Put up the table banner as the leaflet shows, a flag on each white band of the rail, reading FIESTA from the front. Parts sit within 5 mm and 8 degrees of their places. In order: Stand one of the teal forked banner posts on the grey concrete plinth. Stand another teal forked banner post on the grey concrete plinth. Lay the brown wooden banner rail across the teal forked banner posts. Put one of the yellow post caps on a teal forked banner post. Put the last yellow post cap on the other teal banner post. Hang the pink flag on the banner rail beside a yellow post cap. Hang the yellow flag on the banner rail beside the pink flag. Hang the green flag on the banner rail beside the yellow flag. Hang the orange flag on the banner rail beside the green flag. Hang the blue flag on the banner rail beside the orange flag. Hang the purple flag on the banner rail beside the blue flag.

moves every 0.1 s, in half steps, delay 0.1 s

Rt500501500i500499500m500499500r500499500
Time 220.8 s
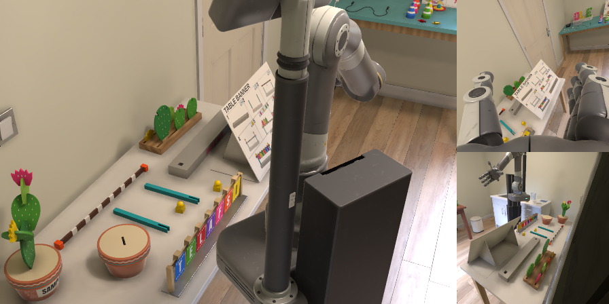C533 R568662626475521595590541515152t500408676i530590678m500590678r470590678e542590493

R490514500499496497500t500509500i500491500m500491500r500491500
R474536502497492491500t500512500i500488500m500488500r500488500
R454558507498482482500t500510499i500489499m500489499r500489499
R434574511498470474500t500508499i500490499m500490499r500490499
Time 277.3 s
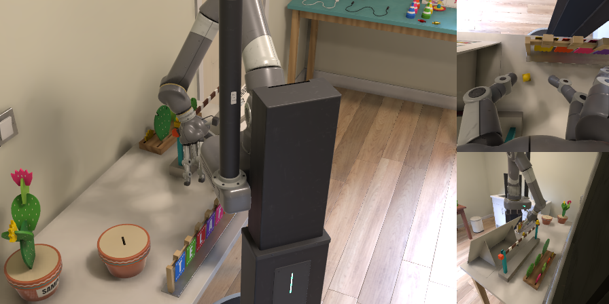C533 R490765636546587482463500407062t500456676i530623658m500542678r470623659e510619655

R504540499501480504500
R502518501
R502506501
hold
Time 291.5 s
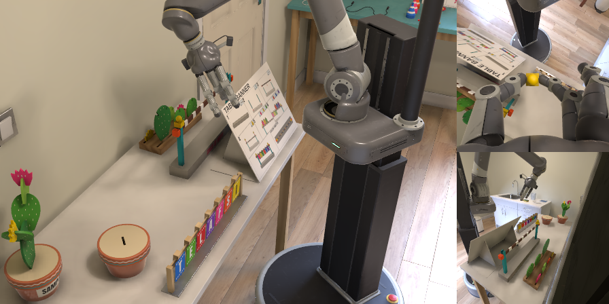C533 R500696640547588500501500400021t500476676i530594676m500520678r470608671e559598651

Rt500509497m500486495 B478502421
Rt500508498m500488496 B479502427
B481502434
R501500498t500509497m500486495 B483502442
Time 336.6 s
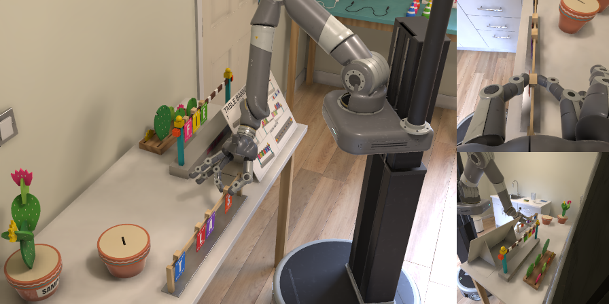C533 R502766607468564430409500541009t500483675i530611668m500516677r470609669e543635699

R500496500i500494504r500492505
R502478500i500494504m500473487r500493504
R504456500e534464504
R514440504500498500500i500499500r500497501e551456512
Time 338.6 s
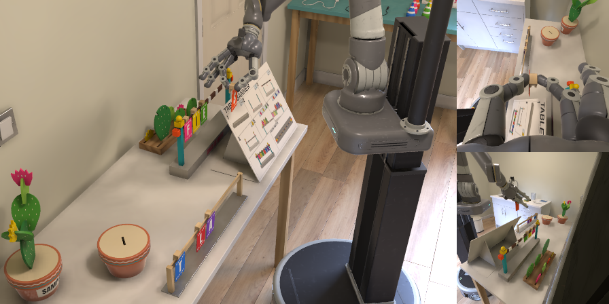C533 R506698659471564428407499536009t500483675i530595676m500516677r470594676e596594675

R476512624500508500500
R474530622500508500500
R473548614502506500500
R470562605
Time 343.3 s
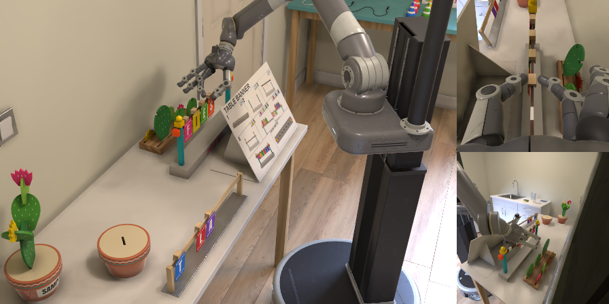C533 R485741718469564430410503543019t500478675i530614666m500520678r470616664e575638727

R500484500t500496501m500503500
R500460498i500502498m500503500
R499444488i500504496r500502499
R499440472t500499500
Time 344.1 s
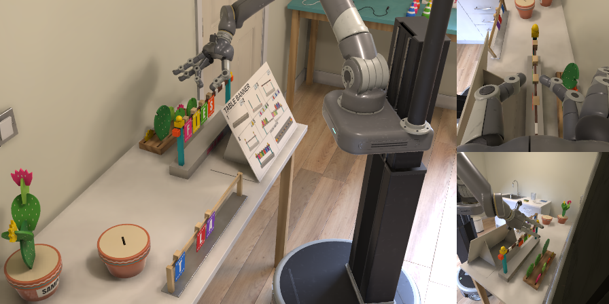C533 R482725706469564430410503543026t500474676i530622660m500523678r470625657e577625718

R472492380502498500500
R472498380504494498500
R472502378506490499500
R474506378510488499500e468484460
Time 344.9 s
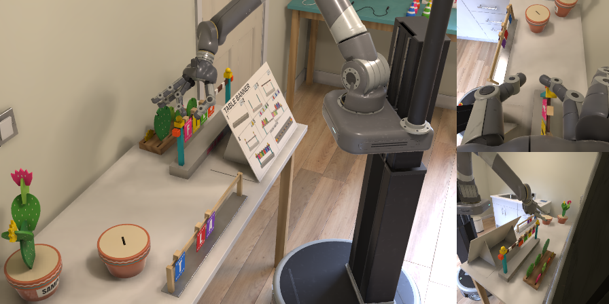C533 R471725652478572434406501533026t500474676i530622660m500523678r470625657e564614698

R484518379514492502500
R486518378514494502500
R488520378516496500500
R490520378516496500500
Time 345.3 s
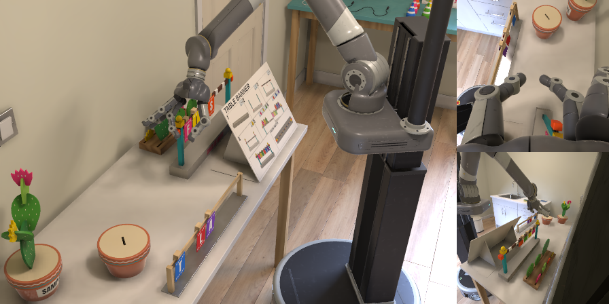C533 R468729624482578440404498527026t500474676i530622660m500523678r470625657e555613683

R493522382514498502500
R495522391514500502500e473504422
R496522393516502502500e473508422
R497524385516504502500e473512420
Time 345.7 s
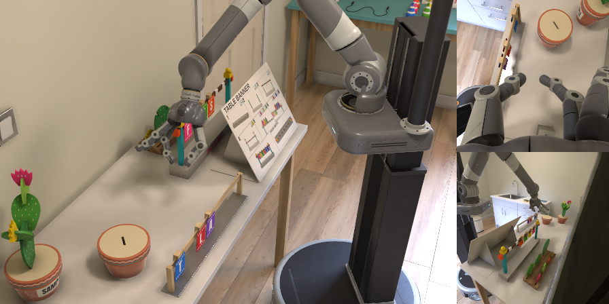C533 R466735598484584449403496524026t500474676i530622660m500523678r470625657e547614665

R498528379516506502500e472518414
R500530377518508500500e475524406
R502530379518510500500e479528399
R504532380518512500500e482534393
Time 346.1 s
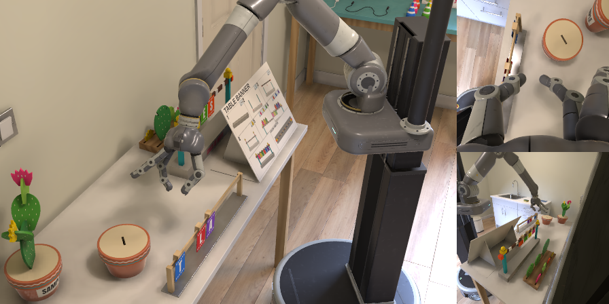C533 R466741572482590460404493527026t500474676i530622660m500523678r470625657e541618647

R505534384518514500500e486540394
R506536392516514500500e495544391
R507534402514514500500e504544392
R507532420512512501500e509542408
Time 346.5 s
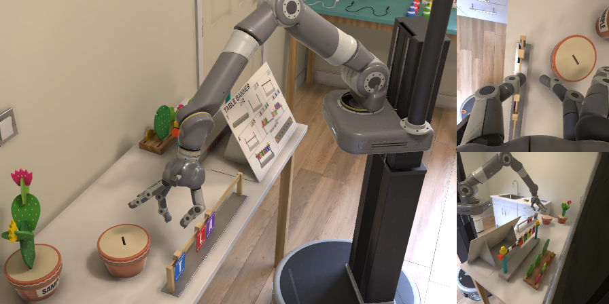C533 R468749546480594474407491535026t500474676i530622660m500523678r470625657e537627623

R507530440508508501500
R503518470504504500500
R499506492502502502500
R498500502
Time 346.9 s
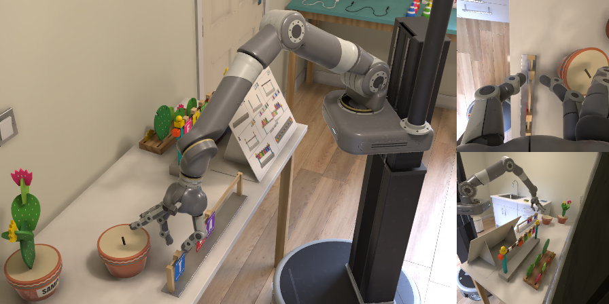C533 R469755532480596481409489540026t500474676i530622660m500523678r470625657e539635608

hold
hold
R500524502
R500546502
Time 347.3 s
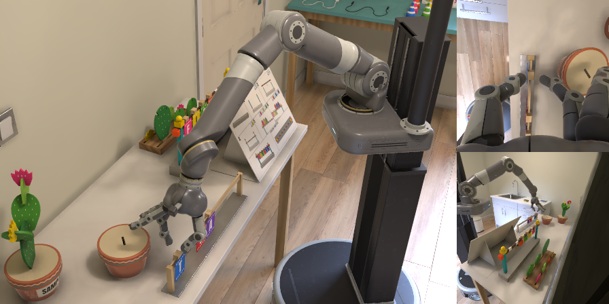C533 R469755532478596481410488541026t500474676i530622660m500523678r470625657e538636607

R498550500
R498538500
R500520502
hold
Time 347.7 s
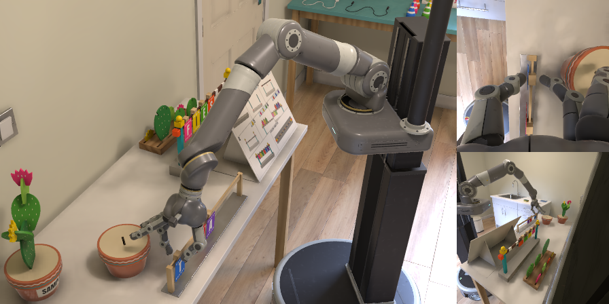C533 R469765533479596482410488541026t500474676i530622660m500523678r470625657e537640606

hold
R502500500t500505500i500503497m500496500
Rt500506500m500495500
Rm500495500
Rt500506500m500495500
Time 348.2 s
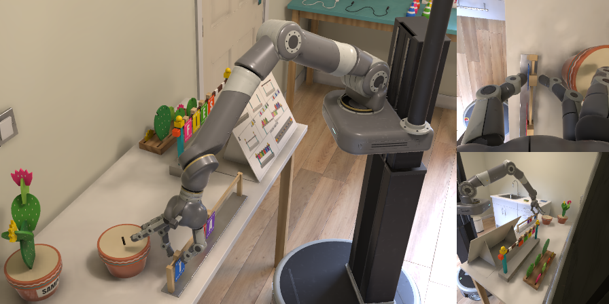C533 R469765533478596481410488541018t500478676i530621660m500520678r470625657e537641605

Rt500505500m500495500
Rt500504499m500494498
Rt500510495i500501499m500483492r500497503
Rt500517492i500496503m500474487r500493506
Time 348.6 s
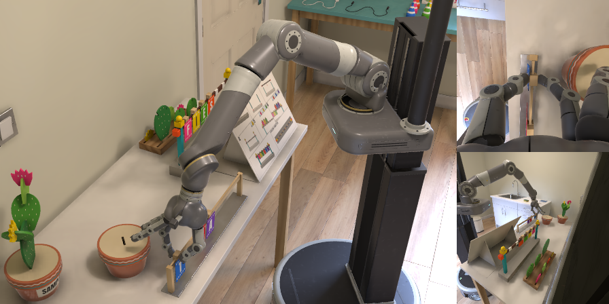C533 R469765533478596481410488541013t500481677i530621661m500518679r470625657e537641605

Rt500516492i500493505m500477489r500492506
Rt500518492i500493505m500476489r500492506
Ri500496503m500474488r500492506
Rt500518492r500492505
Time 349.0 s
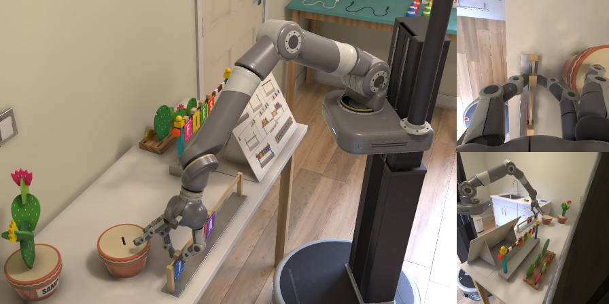C533 R469765533479596481410488541010t500482675i530609669m500515677r470616664e537641605

Ri500501499r500492505
Rr500492505
Rr500492505
R498498502r500492505
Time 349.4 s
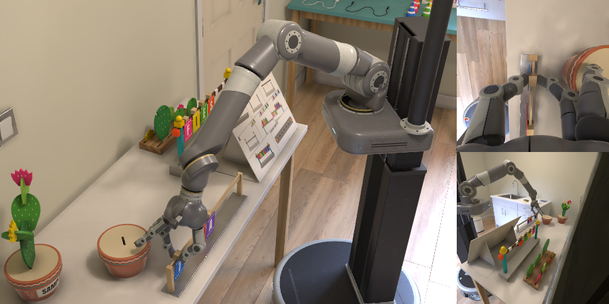C533 R469765533479596481410488541010t500482675i530605672m500515677r470605671e537641605

hold
hold
R502476500
R506454499
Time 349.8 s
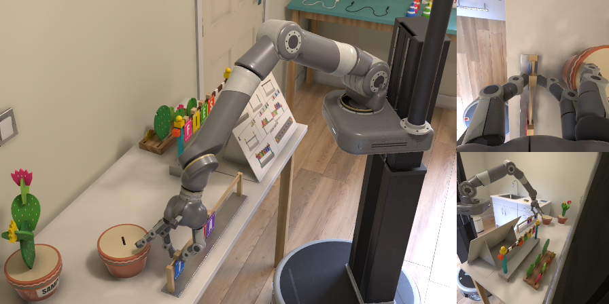C533 R469765533479596481410488541010t500482675i530603673m500515677r470599675e536641606

R515448496
R525450495
R533436508
R533418530
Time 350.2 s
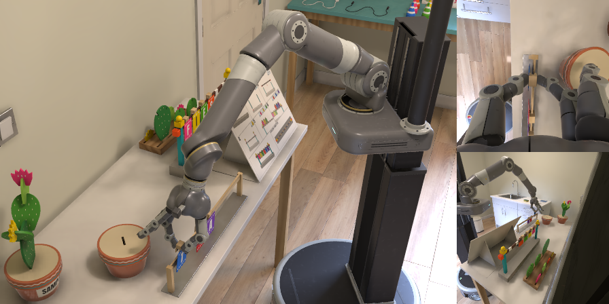C533 R472755532478596481410488541010t500482675i530603673m500515677r470599675e541633607

R525416563
R518426591e531430576
R510440608
R505450617500502496500
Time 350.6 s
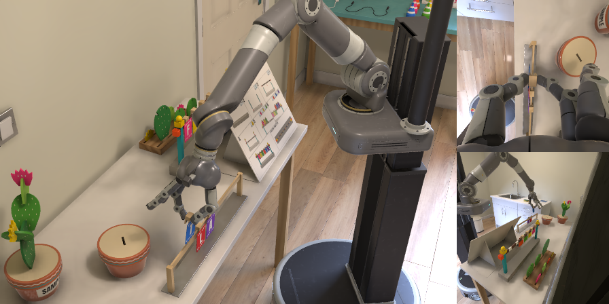C533 R478736548478596481410487541010t500482675i530603673m500515677r470598675e551614624

R502460619
R502468621502502496500
R502476625503504494500
R504478625
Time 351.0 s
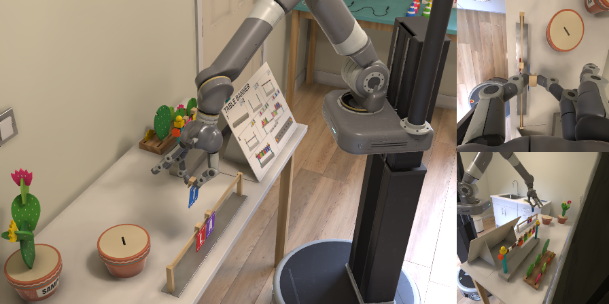C533 R478728571478596482410488542010t500482675i530603673m500515677r470598675e557606636

R501482627500502496500
R504484625500502496500
R506488625500504496500
R508490626500502496500
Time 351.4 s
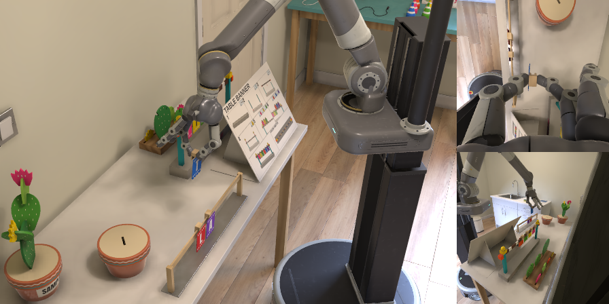C533 R479723602480596482411490545010t500482675i530603673m500515677r470598675e567600651

R508494626500500496500e526490549
R510496626500502496500
R510496626498502496500
R512498624t500519491m500475488
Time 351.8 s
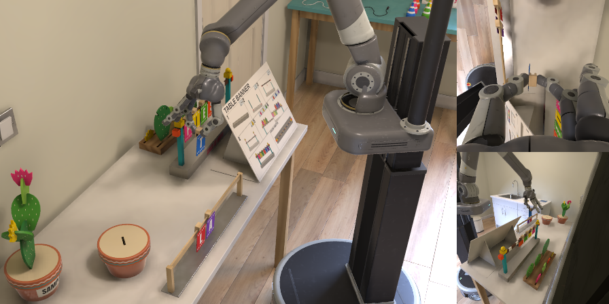C533 R480722627482597482411492545010t500482675i530603673m500515677r470598675e571598659

R514500624500500498500
R514502624500500496500
R514504620
R516506619498498498500
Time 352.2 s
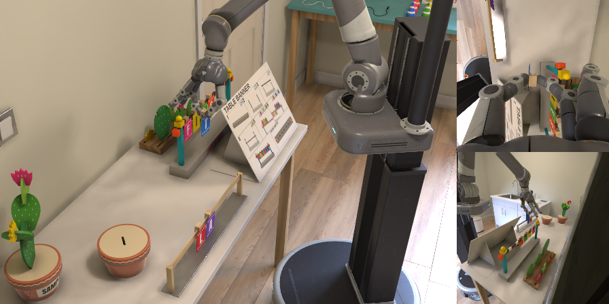C533 R483721655484597481411494546010t500482675i530603673m500515677r470598675e575597667

R518508619498498498500
R518508621498498498500
R520510621e500516554
R520514621500498498500
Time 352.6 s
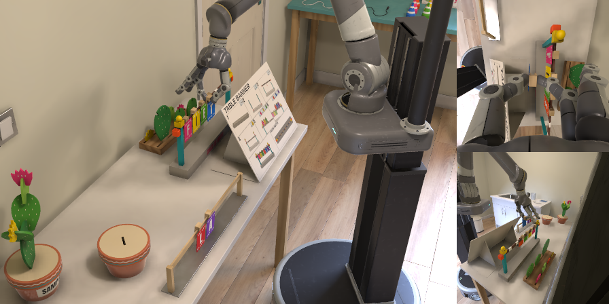C533 R487723682485597479410496544010t500482675i530603673m500515677r470598675e576600676

R522518623498498498500
R520520621
R518524619
R515528614
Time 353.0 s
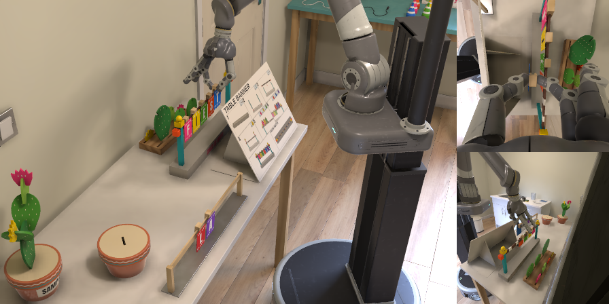C533 R491727709487597478410497543010t500482675i530603673m500515677r470598675e575605689

R506532591
R495532564
R492518533
R495506509
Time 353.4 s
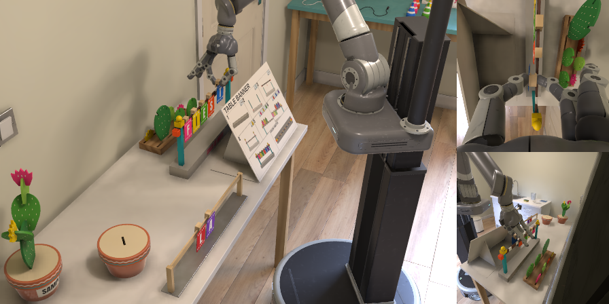C533 R492734731487596477410498543010t500482675i530603673m500515677r470598675e571614702

hold
R500500498
hold
hold
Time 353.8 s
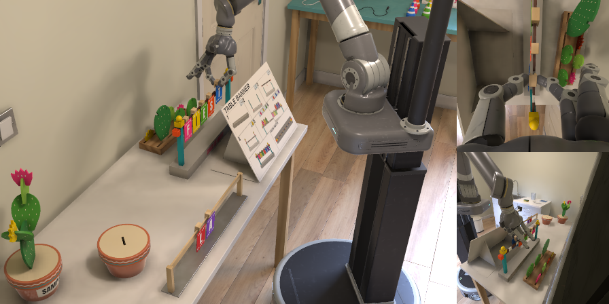C533 R492734731487597478410497543010t500482675i530603673m500515677r470598675e571614701

hold
hold
R500500498
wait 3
R500502500500498500500
R498506502498496498500
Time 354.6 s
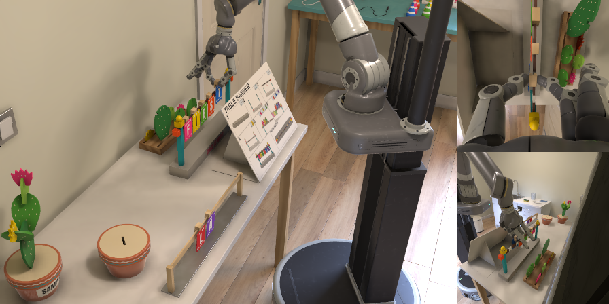C533 R492734731487597478410497543010t500482675i530603673m500515677r470598675e571613701

R494510501498496496500
R496510502
R498510500500498500500
R500510498
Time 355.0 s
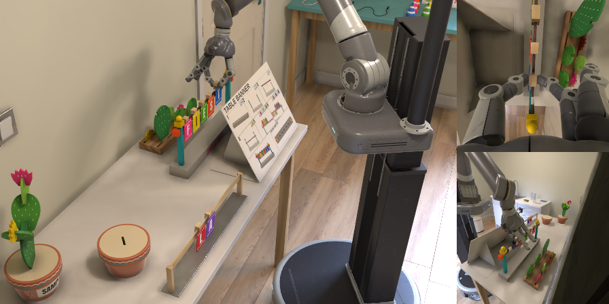C533 R491737731489597477409499540010t500482675i530603673m500515677r470598675e569616703

R500510500
R500512500
R500512500
R500510500
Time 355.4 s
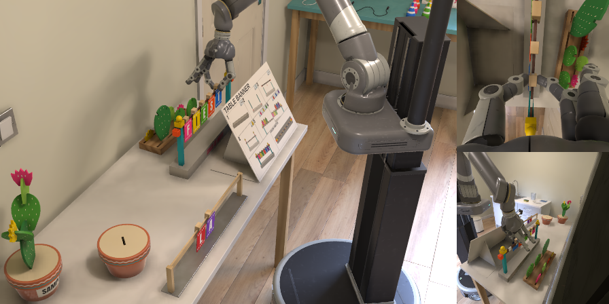C533 R491739731489597477408499540010t500482675i530603673m500515677r470598675e568617704

R500510500
Rm500476489
R500502498
hold
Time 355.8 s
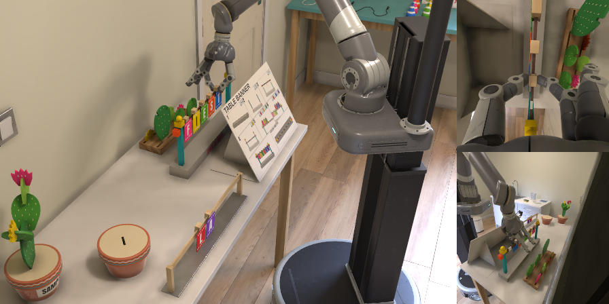C533 R491741731489597477408499540010t500482675i530603673m500515677r470598675e567617704

hold
Rm500477490
Rt500509496i500502499m500488496
Rt500499500i500501500m500499500
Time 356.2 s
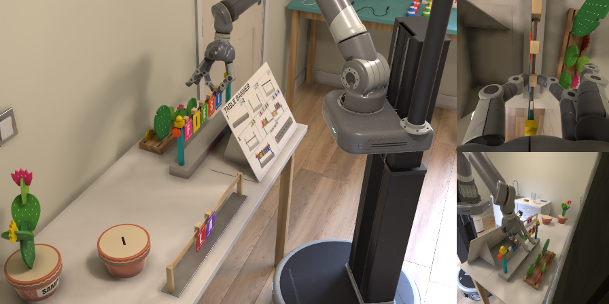C533 R491741731489597477408499540010t500482675i530603673m500515677r470598675e568617704

Rt500498500m500501500
Rt500498500m500502500
Ri500499501m500501499
Rt500499500i500501499m500501500r500503498
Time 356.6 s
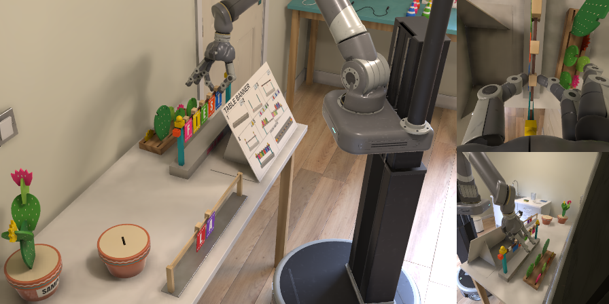C533 R491741731489597477408499540015t500479676i530604673m500518678r470598675e568617704

Ri500502499m500501500
hold
Ri500506496r500507496
Rt500499500i500510493m500501500r500515491
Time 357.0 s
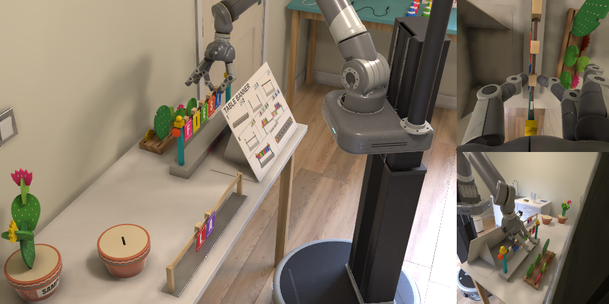C533 R491741731489597477408499540017t500479676i530606671m500519677r470601673e568617704

Ri500507495r500516489
R500486500t500496500i500512490m500504501r500513491
R500464500t500496500i500510492m500504501r500508493
R499448494496502502500i500510492r500509492
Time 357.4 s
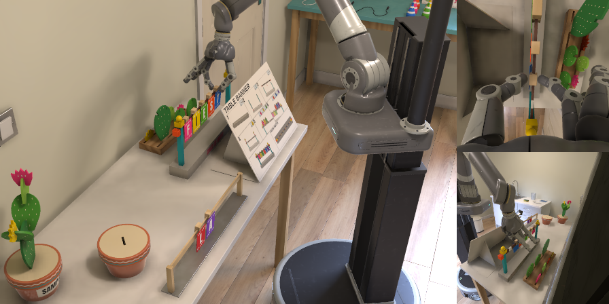C533 R491737731489597477409499540022t500476676i530618662m500522678r470618663e569616703

R498444484492504503500i500506495m500502500r500508493e523484493
R496446461485508506500r500505496
R494446433475512511500i500501499r500505496
R494454409470514515500r500502498
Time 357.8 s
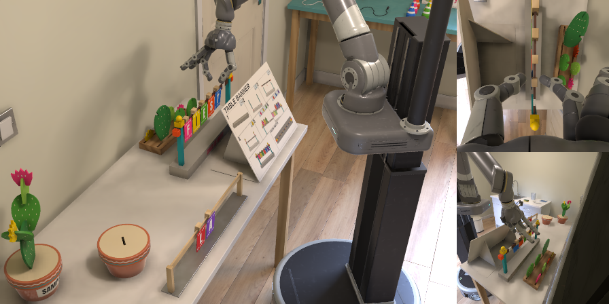C533 R490726724484594469411499545026t500474676i530624658m500523678r470623658e573612701

R496466393470514517500
R497476387472514517500i500502498
R499484383474512517500
R500492381474510515500
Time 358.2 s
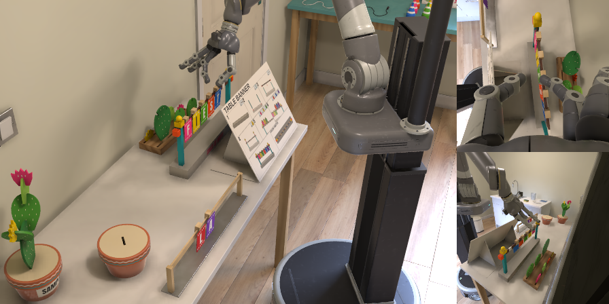C533 R489719700469583453416499554026t500474676i530623659m500524678r470623659e581606695

R500498381476508513500
R499502383480506514500e517490490
R502504381482504514500e515492494
R502506381484502512500e505496495
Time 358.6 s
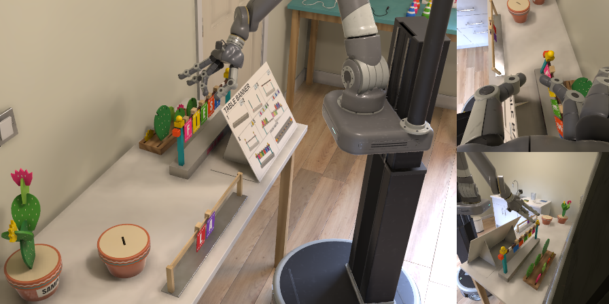C533 R489718670457569442419499559026t500474676i530623659m500524678r470623659e587601690

R502510381487502509500e498500500
R502514379487500507500e489506505
R502516381489498507500e481510510
R502518381493496507500e472516517
